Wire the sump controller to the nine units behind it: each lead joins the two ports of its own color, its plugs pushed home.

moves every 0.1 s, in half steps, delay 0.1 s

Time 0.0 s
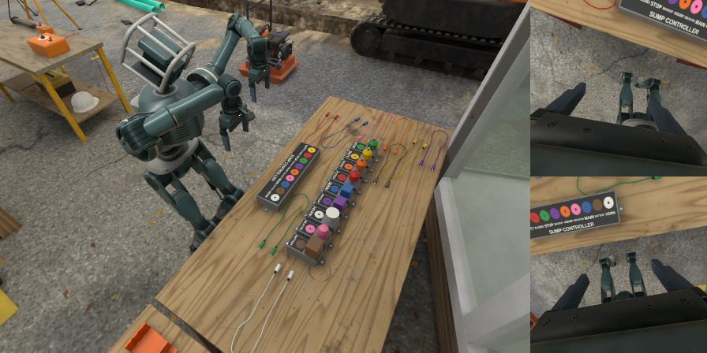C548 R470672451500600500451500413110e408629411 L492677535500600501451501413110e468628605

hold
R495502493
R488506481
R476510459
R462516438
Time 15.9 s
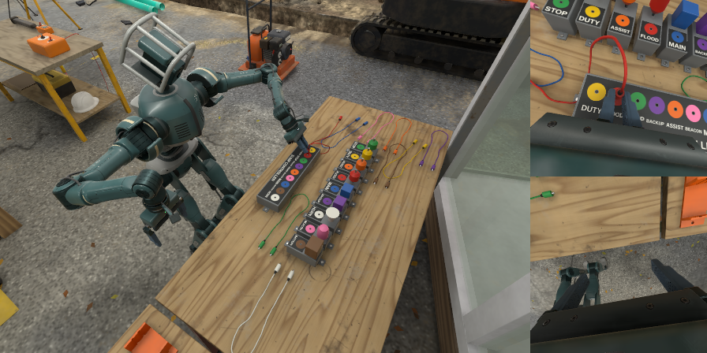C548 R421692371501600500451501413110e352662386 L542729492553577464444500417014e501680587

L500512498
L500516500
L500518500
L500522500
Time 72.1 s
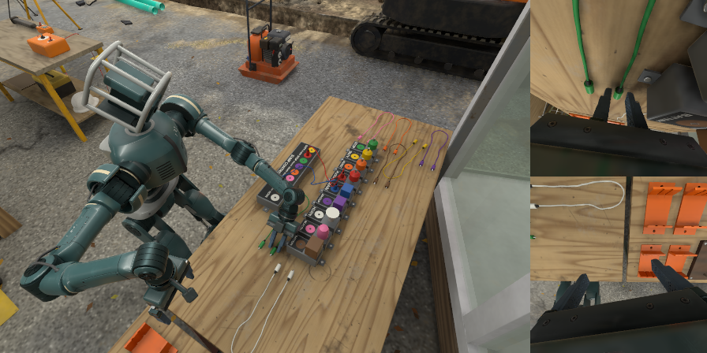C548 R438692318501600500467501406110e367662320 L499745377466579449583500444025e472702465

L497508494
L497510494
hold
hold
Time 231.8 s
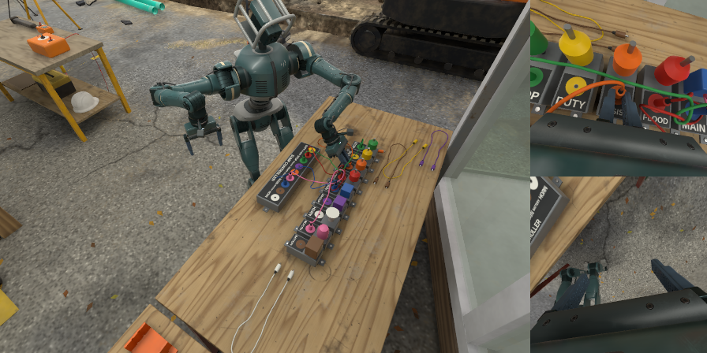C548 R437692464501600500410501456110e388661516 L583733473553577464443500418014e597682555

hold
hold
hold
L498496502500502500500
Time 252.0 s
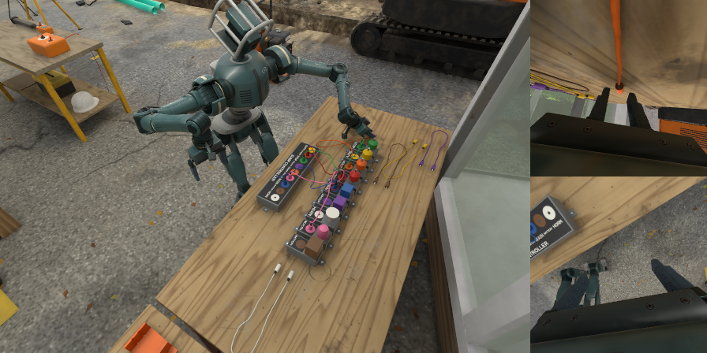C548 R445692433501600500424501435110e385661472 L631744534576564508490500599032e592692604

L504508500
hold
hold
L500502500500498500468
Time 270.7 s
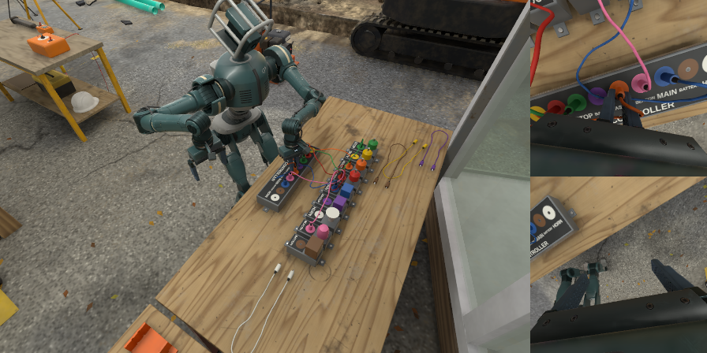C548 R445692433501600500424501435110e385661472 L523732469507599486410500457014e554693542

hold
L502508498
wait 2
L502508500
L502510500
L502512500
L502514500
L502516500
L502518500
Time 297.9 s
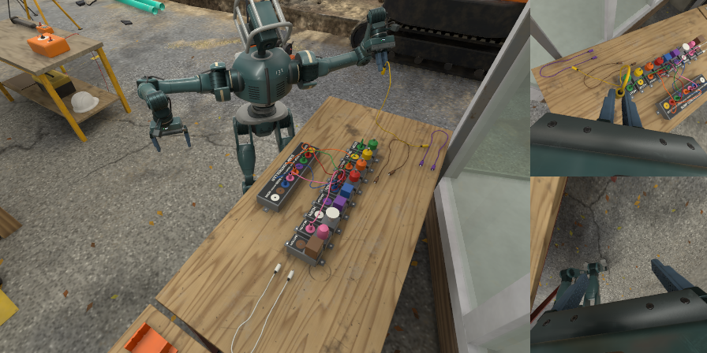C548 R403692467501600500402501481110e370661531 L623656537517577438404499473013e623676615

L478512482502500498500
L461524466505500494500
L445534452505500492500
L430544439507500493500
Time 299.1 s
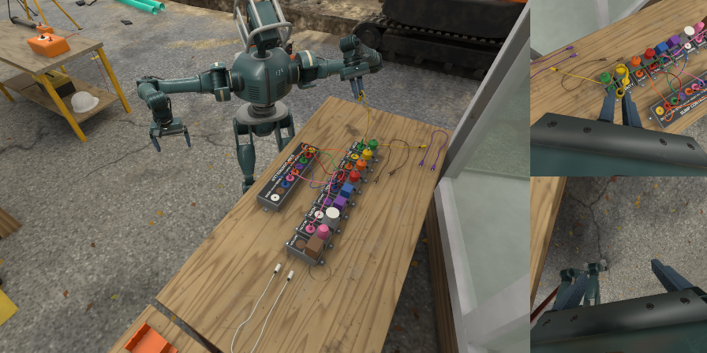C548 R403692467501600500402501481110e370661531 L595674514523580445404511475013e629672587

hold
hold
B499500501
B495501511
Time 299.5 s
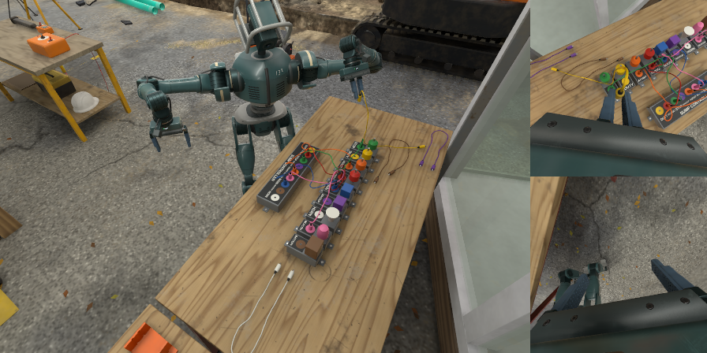C548 R403692467501600500402501481110e370661531 L595674514523580444404510475013e629672587

L500498500500500498500 B488502527
B479503544
B473504556
B472505560
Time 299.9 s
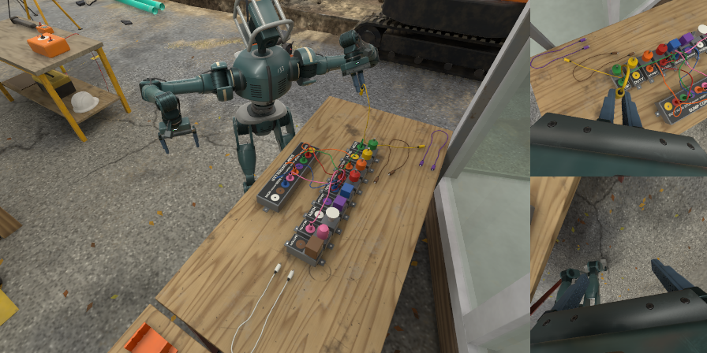C548 R415692466501600500404501472110e374661527 L601674530529580447407511466013e628672601

B474505555
L500502498 B480504543
B488502527
hold
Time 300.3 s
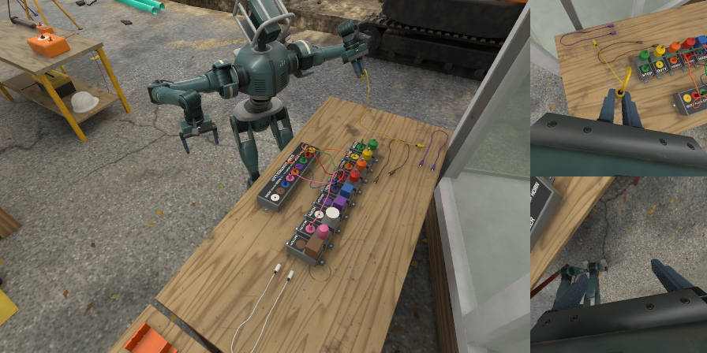C548 R434692466501600500409500458110e385661520 L608674559536580452413511452013e623672635

hold
hold
hold
hold
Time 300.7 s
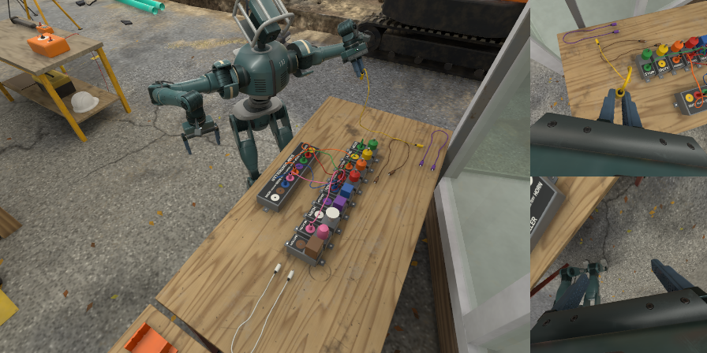C548 R434692466501600500410501457110e386661519 L608674559537580452413511452013e622672638

hold
hold
hold
L489506491
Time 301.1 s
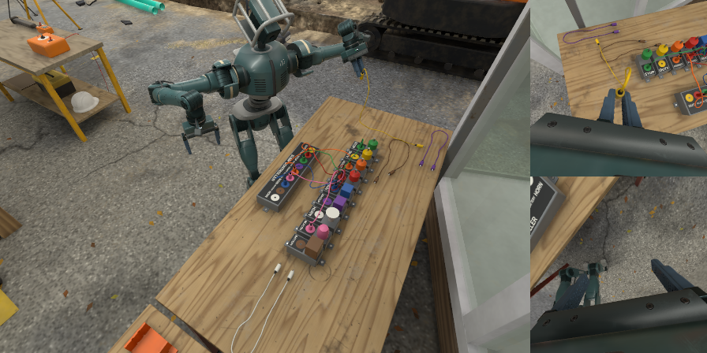C548 R434692466501600500410501457110e386661519 L608674559537580452413511452013e622672638

L474516475502498500500
L455530453502496498500
L436540435502496498500e512486399
L422548422500496498500e504472386
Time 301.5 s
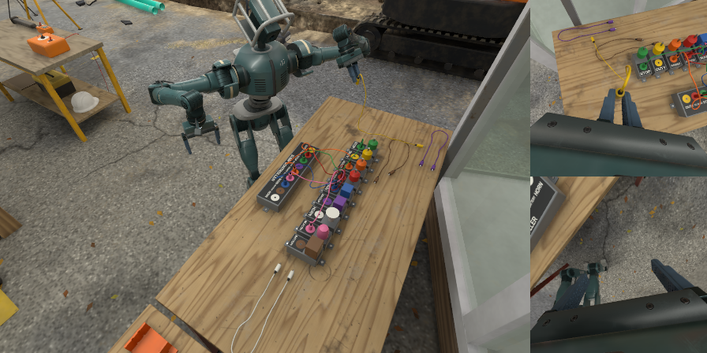C548 R434692466501600500410501457110e386661519 L601678552538580454414512450013e624672629

L414552415498496496500e494456383
L410556412496496498500e478444381
L410554412494496499500e466444382
L411554410494496501500e452448380
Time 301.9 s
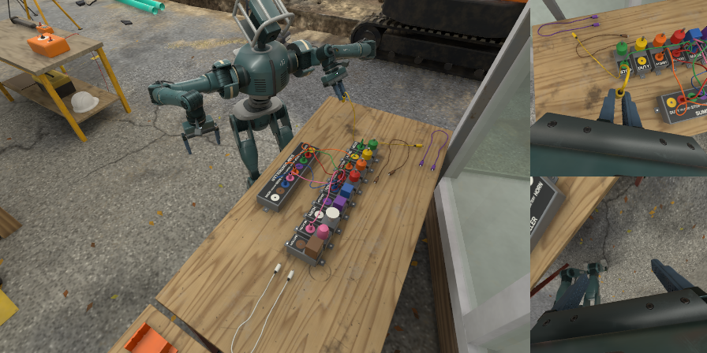C548 R434692466501600500410501457110e386661519 L582690534541579454416513447013e623663603

L411554408492496501500e442464379
L413554409490494503500e432494378
L412558413489492505500e431518386
L419566423489488507500e432536400
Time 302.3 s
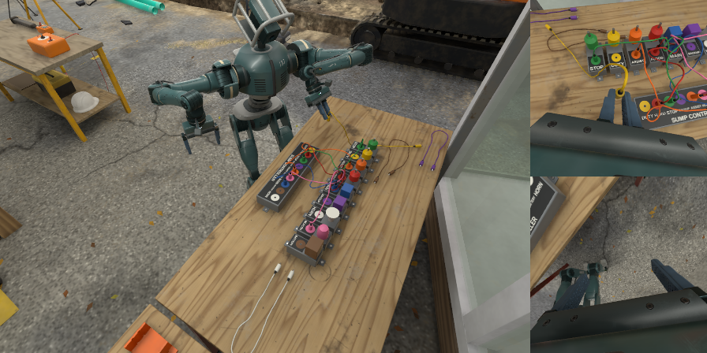C548 R434692466501600500410501457110e386661519 L562702515542577452418509443013e611656576

L432576437489488507500e438542421
L454584459493490507500
L472582479495492506500
L487562491498494504500
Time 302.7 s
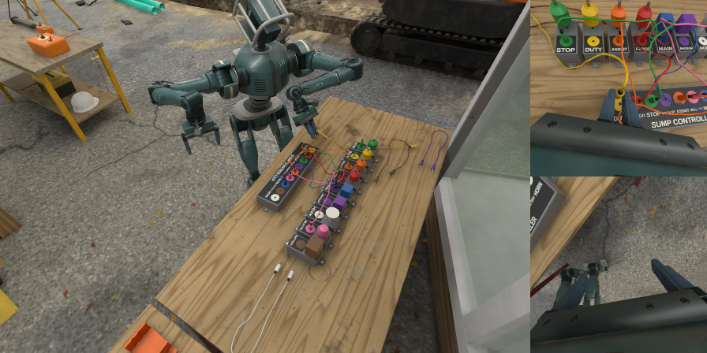C548 R434692466501600500410501457110e386661519 L549719504542576451423502436013e597664559

L494538497
L498518500
hold
hold
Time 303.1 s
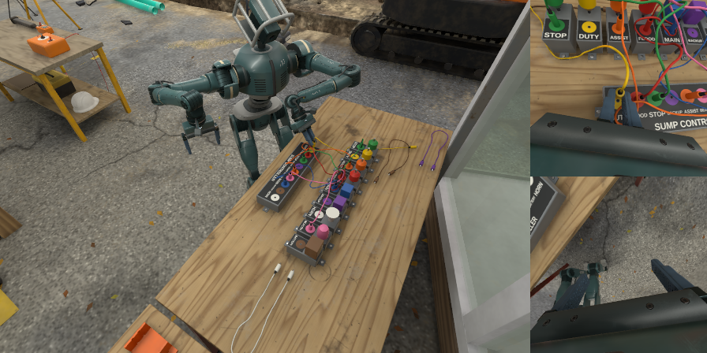C548 R434692466501600500410501457110e386661519 L548726503542577451424500435013e595671556

L502500500500498500500
hold
hold
L494504501
L488508503
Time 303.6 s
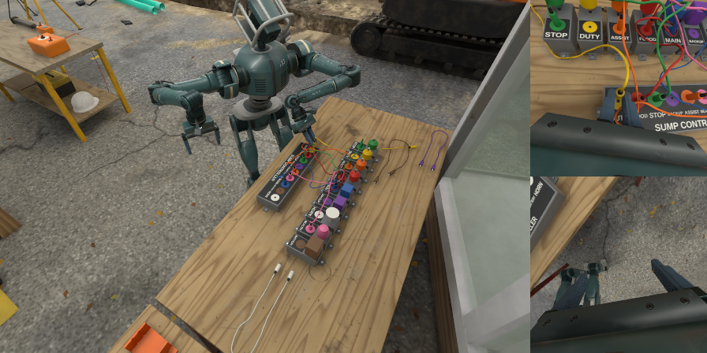C548 R434692466501600500410501457110e386661519 L548726503542577451425500434013e595671556

L490512503
L494512503
L496508502
hold
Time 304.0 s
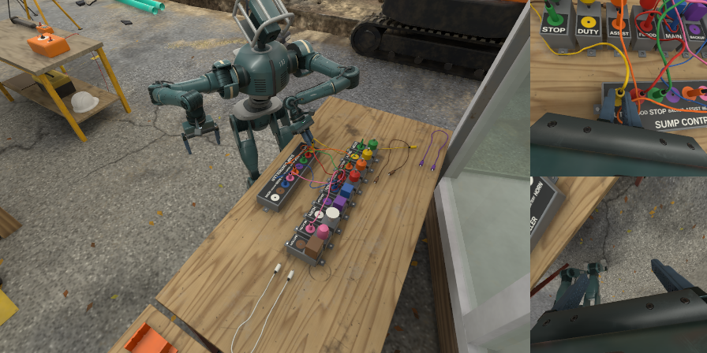C548 R434692466501600500410501457110e386661519 L546729504542577451425500434013e594672555

hold
hold
hold
L495500489
L492500483
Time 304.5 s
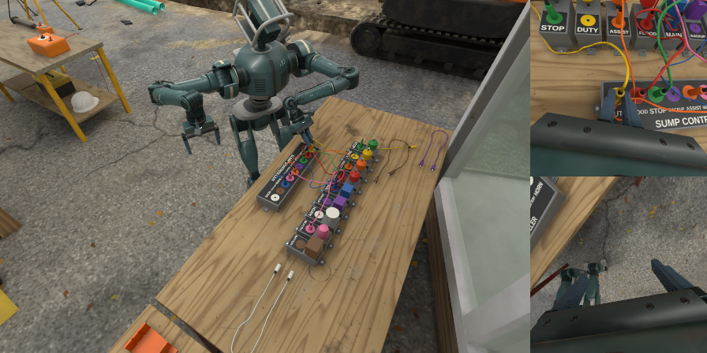C548 R434692466501600500410501457110e386661519 L546729504542577451425500434013e594672554

L498504498e496496498
L510506517
L517504530
L517502532
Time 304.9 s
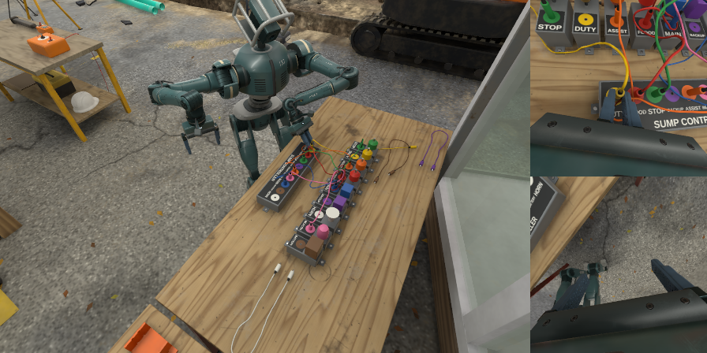C548 R434692466501600500410501457110e386661519 L545730504542577451425500434013e593672554

L514496524
L507494511
L497496494
L490500481
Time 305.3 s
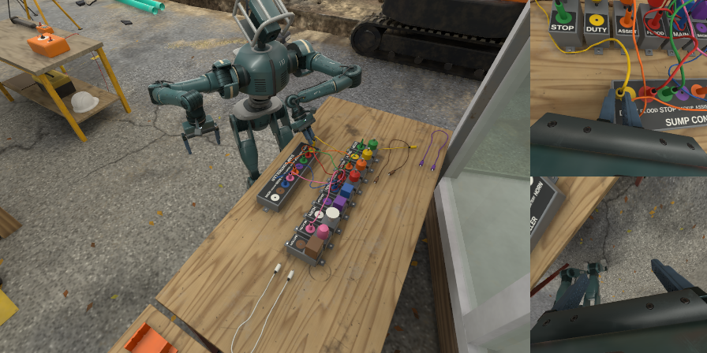C548 R434692466501600500410501457110e386661519 L548729509542577451425500434013e597672557

L486502476
L488502481
L493502489
hold
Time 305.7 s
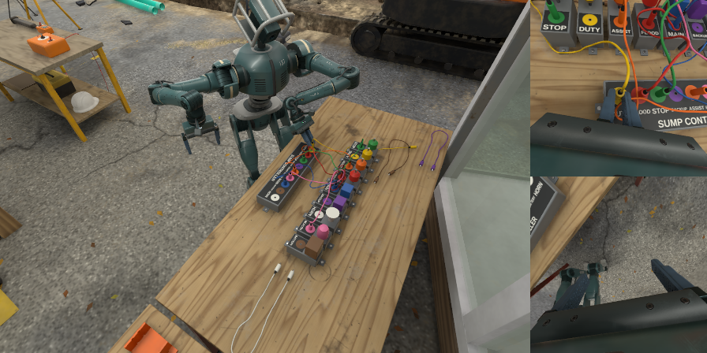C548 R434692466501600500410501457110e386661519 L546729504542577452425500434013e594673555

hold
hold
L500502500
L500508500
L500514500
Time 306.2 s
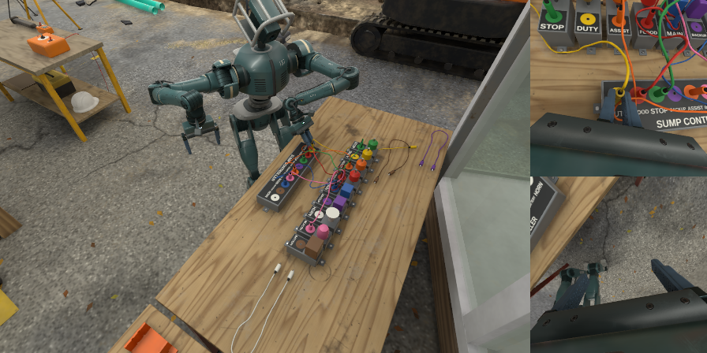C548 R434692466501600500410501457110e386661519 L546730504542577452425500434013e594673554

L502516500
L502516500
L502520500
L502524500
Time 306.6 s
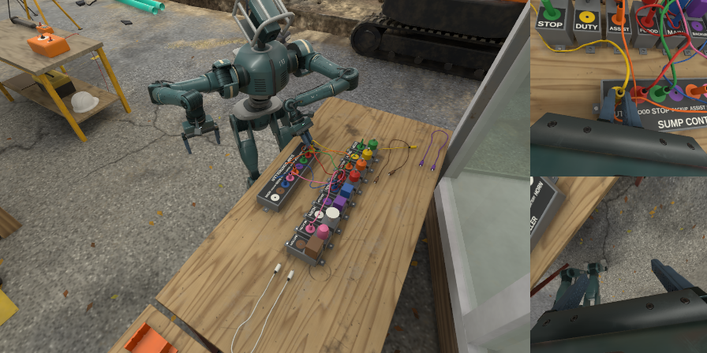C548 R434692466501600500410501457110e386661519 L545731504542576451425499434013e593674554

L502528500
L502528500
L502534500
L502536502
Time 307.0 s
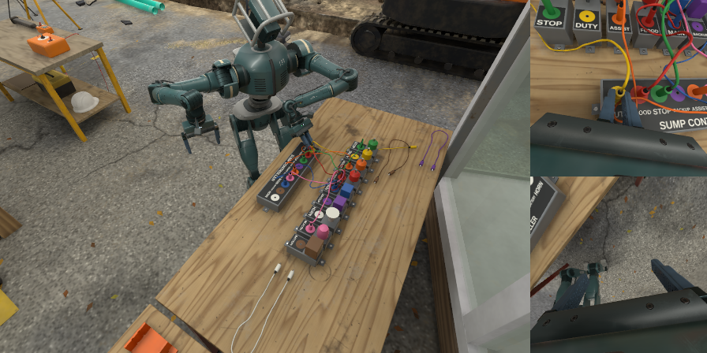C548 R434692466501600500410501457110e386661519 L546733504543575449425499434014e593675554

hold
hold
hold
L502520502
L500512502
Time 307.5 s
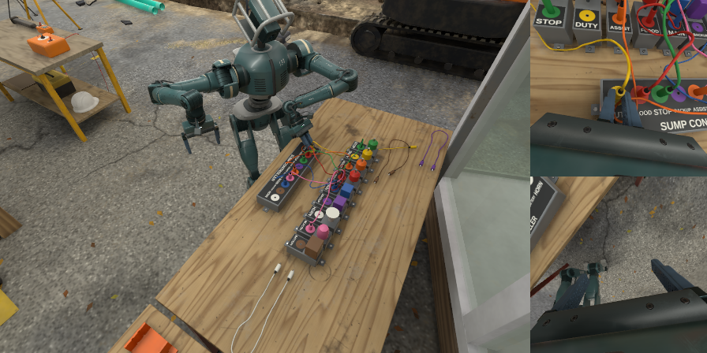C548 R434692466501600500410501457110e386661519 L546733504543574449425499434013e593676554

L500504500
L500498500
hold
hold
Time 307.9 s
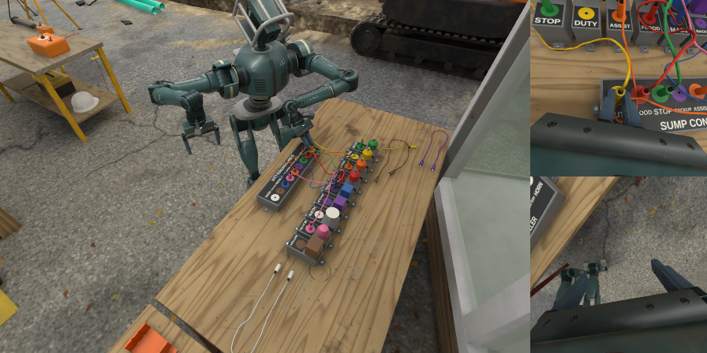C548 R434692466501600500410501457110e386661519 L546733504542577451425500434013e593676554

L500498502500500500512
hold
hold
hold
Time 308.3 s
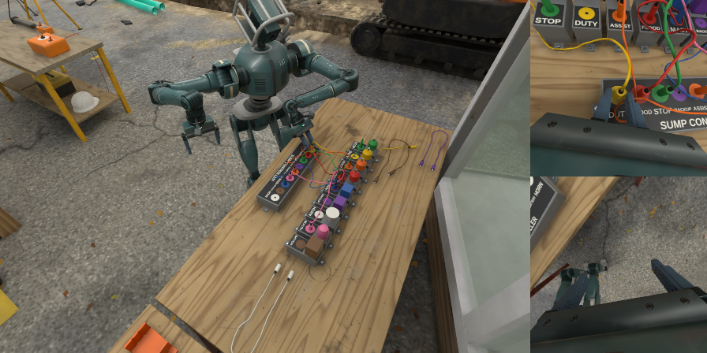C548 R434692466501600500410501457110e386661519 L546733504542577451425500434025e594675554

L498492502502502498500
L496480504504504498500
L491458509508510497500
L486432515515516493500e496452502
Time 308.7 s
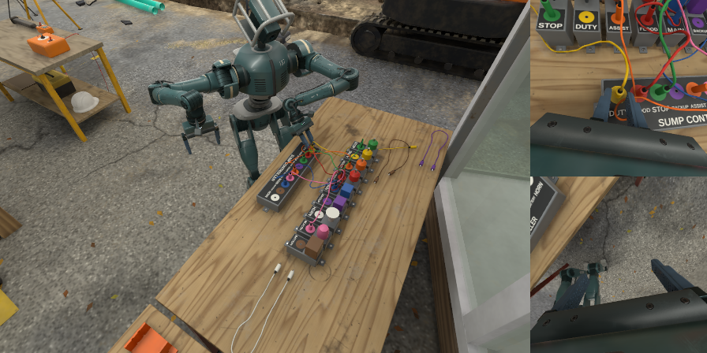C548 R434692466501600500410501457110e386661519 L545730505542577452423502436025e594674554

L492416515523524488500e495434506
L503412514532534483500e496412516
L525424513536538482500e511418529
L551446511536538484500e530450541
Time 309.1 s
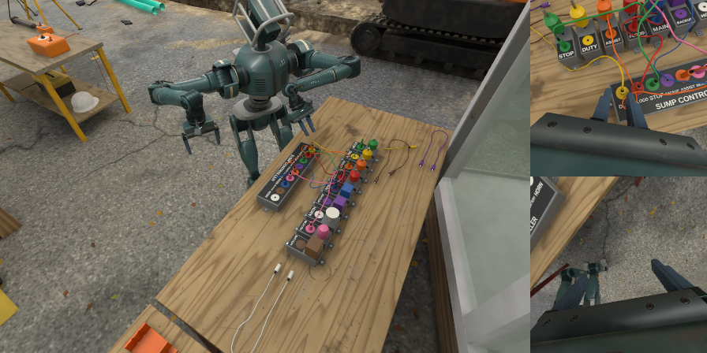C548 R434692466501600500410501457110e386661519 L545712508541581458413522456025e593660556

L578468508538538484500e545476549
L598482508538540482500e551492553
L606492507536540480500e551496555
L608498507536540480500e545498555
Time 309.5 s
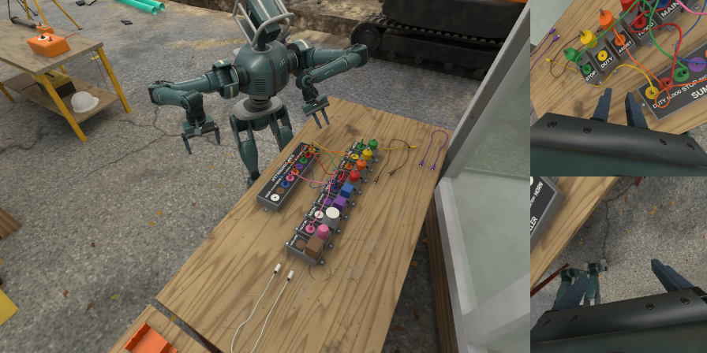C548 R434692466501600500410501457110e386661519 L563706509543585469410542491025e602653566

L608502507536540482500e537500550
L608506507536540482500
L608508507536540482500
L606510509536540480500
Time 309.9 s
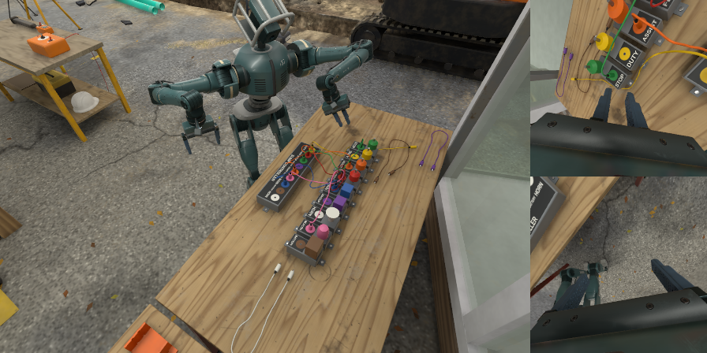C548 R434692466501600500410501457110e386661519 L587706510548585478420553529025e611653578

L606510507536540480500
L608510507536540480500e515500532
L608510507536540482500e513498529
L608508507536540482500e515510528
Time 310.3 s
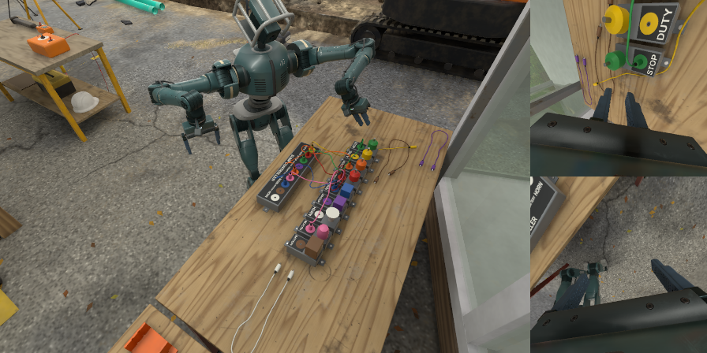C548 R434692466501600500410501457110e386661519 L610708512556582485443551564025e615655586

L606512507534540479500
L602520506536540480500
L596530504536540480500
L590544505534540479500
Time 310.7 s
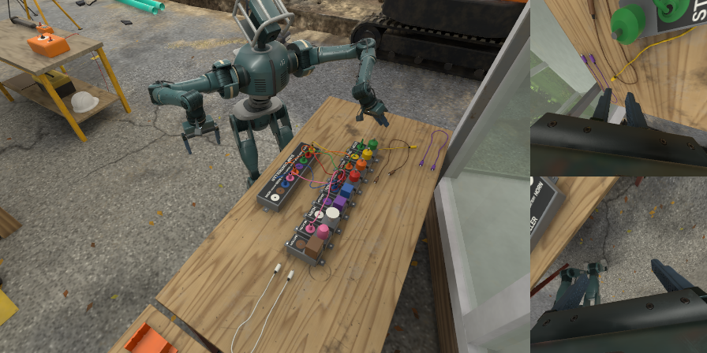C548 R434692466501600500410501457110e386661519 L633712512564576489472537589025e618657591

L586558505534540481500
L580568504536540482500e504522498
L572568503532536481500e504528496
L560562502526530485500e506536501
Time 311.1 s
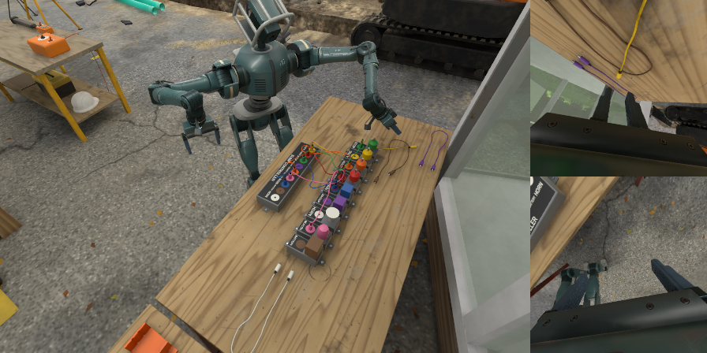C548 R434692466501600500410501457110e386661519 L652725513572568488504513599025e620662592

L546550503519522490500e506536503
L530532501511514493500e504526502
L514516499504506496500e502516502
L504506500
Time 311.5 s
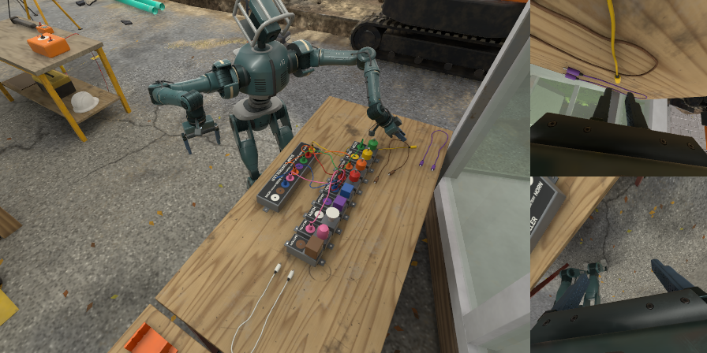C548 R434692466501600500410501457110e386661519 L660734514575565486519500598025e621669592

hold
L500498500500500500500
hold
hold
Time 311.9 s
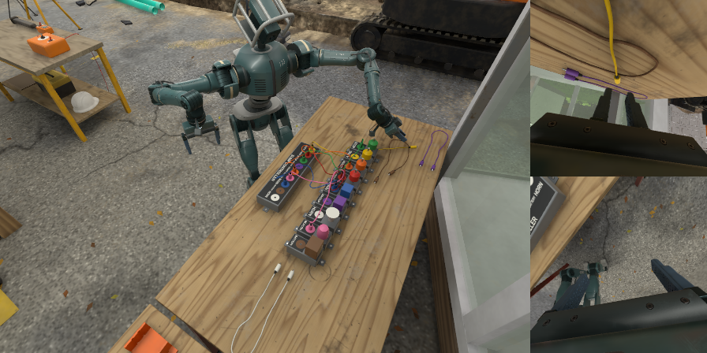C548 R434692466501600500410501457110e386661519 L661734514575564486519500598025e621670592

hold
hold
L498502498
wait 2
L500500500
hold
L502500498500500500506
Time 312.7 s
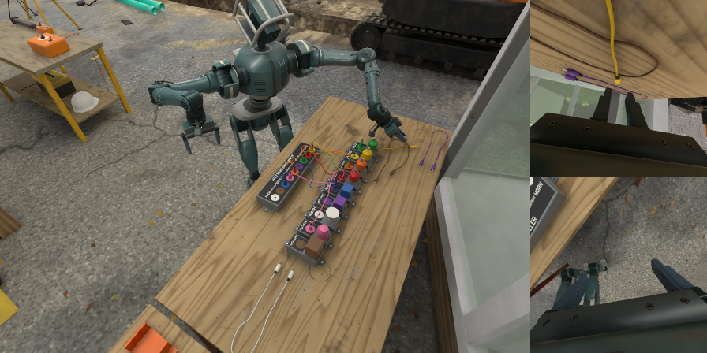C548 R434692466501600500410501457110e386661519 L661734513575564486519500598025e621670592

L510506497
L522516496500502500500
L539528492500504500500
L551536489
